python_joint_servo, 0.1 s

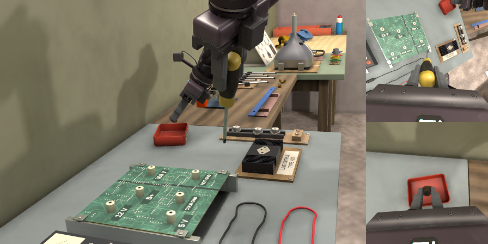R joints 89 36 -124 76 -26 -17 -52, 689 -238 73, 61 2 -79, 3 -100 0, 18. L joints 117 68 -114 110 -61 25 104, 485 218 274, 13 -48 -87, -58 -74 33, 30. Torso joints 727. Base. Camera 421 832 397, 21 -93 -30, -98 -20 -8
right.servo_j([1.551, 0.630, -2.170, 1.319, -0.454, -0.300, -0.916])
right.gripper.move(0.018)
left.servo_j([2.050, 1.195, -1.995, 1.922, -1.063, 0.442, 1.817])
left.gripper.move(0.030)
torso.move(0.727)
base.move(0.000, 0.000, 0.000)

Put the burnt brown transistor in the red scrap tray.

right.servo_j([1.515, 0.609, -2.173, 1.278, -0.426, -0.296, -0.924])
right.gripper.move(0.000)
left.gripper.move(0.000)
